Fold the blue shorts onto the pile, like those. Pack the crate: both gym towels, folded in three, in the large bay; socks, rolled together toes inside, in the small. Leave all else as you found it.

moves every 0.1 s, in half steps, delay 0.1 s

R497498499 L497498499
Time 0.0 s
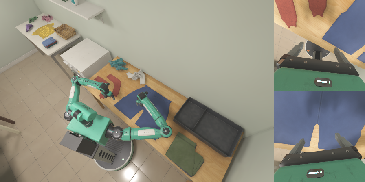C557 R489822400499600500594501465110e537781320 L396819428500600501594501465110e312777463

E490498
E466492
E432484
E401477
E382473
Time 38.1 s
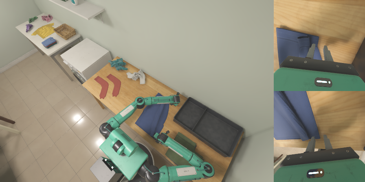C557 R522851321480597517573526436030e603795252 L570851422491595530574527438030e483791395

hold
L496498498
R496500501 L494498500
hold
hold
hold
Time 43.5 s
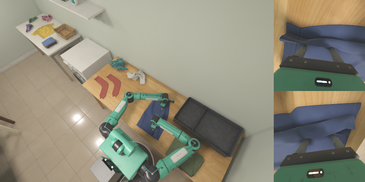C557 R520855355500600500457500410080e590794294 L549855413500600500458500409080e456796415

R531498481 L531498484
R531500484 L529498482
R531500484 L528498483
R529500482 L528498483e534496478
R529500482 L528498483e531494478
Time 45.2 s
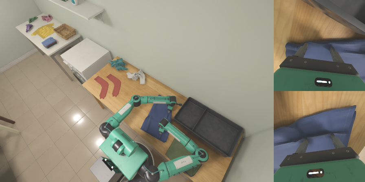C557 R538855346500600500457500410080e598793275 L567855404500600500457500410080e473796403

hold
hold
R497480500 L496478498
R497460500 L495458497
R499450499 L495448497
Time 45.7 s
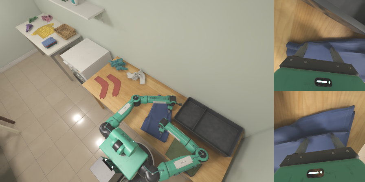C557 R538852346500600500457500410080e598792275 L567852404500600500457500410080e473795404

R500452497 L489452499
R515458490500502500500 L464460510500502500500
R528466481500506500500 L436472522500506500500e446486542
R534468475500508500500e511478458 L423476528500508500500e432488547
R536470474499508499500 L420474528500506500500e426492544
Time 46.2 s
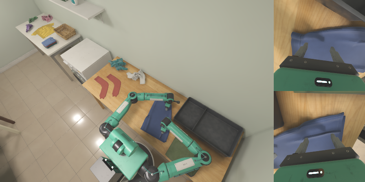C557 R542841343500600501455500411080e600786271 L557842407500600501455501411080e466790410

R537470473499506499500 L420474528499506501500e430492538
R537470473500506500500 L422478529499508501500
R538470474500508500500 L422478529499508501500
R537468475500508500500 L422476526500508500500
R536470474499508499500 L420476528500508500500
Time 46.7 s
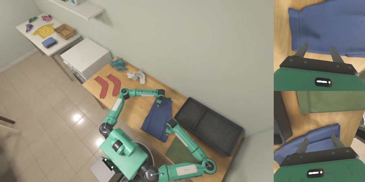C557 R553833336500600501449500414080e603781258 L536836415500600500449500414080e445788421

R536470474499508499500 L422476529499506501500
R537470475500506500500 L422476529499506501500e430486517
R538470474500506500500 L423476528500508500500
R537470473499508499500 L423474525500508500500
R533470474500508500500 L426478525500506500500
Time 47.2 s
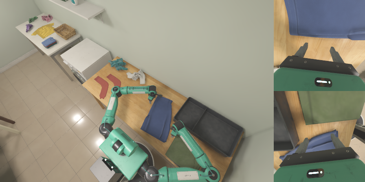C557 R564825329500600500443500418080e603778246 L515829423501600500443501418080e424785426

R519482486500504500500 L455486516
R506494495
L500500500500500503500
hold
R499498499
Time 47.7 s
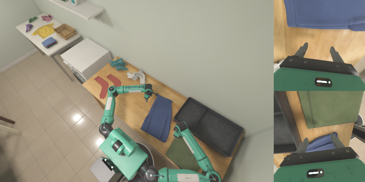C557 R568822327500600500441500419080e603777241 L507827426500600500441500419080e415784427

hold
R497496500
L499498499
hold
hold
R489508499500496500497 L496506466500498500500
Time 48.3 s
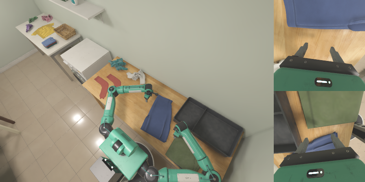C557 R567822327500600500441500419080e603777241 L507827426500600500441500419080e415784427

R477520501500492500494 L496514432500494500500
R474526501500492500500 L495518419500492500500
R474524501500492500497 L494518420500490500500e510506499
R474524501500492500500 L492518419500490500500
R476524503500492500497 L494516420500492500500
